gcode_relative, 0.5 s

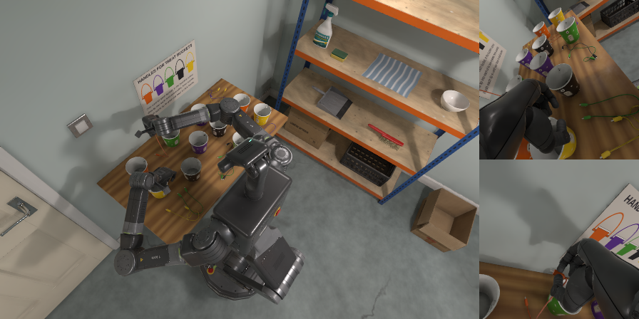R 637 -33 1046, 22 7 -97, 93 -32 19, 0, tips 18 36 106, 19 54 108, 6 45 63, -10 42 56, -22 42 51. L 392 88 965, -5 -1 -100, -17 98 0, 11, tips 17 -28 107, 17 -66 108, 6 -43 74, -10 -40 66, -21 -39 60. Base. Camera -151 387 2143, 27 -45 -85, -80 -60 7

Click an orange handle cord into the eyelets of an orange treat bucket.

T1 G91 G1 X2.7 Y-9.1 Z27.6 A-3.0 B-2.2 C11.9 S0.2
T2 G91 G1 X0.0 Y-0.3 Z0.0 A0.0 B0.0 C0.0 S11.3
